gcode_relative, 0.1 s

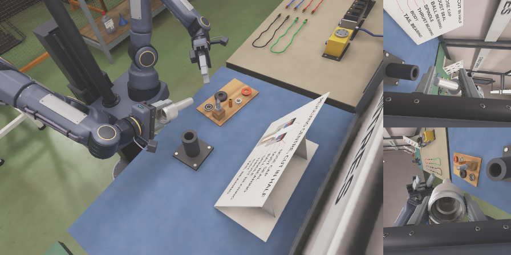R 433 -36 277, 2 91 -42, -1 -42 -91, 58. L 441 159 272, 63 -74 -22, 8 -22 97, 42. Base. Camera 850 -328 832, -45 41 -79, 79 60 -14

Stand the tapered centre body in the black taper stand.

T1 G91 G1 X1.5 Y2.8 Z-1.0 A-3.9 B0.2 C0.0 S45.9
T2 G91 G1 X1.1 Y6.2 Z-4.8 A3.4 B1.4 C-1.5 S42.1
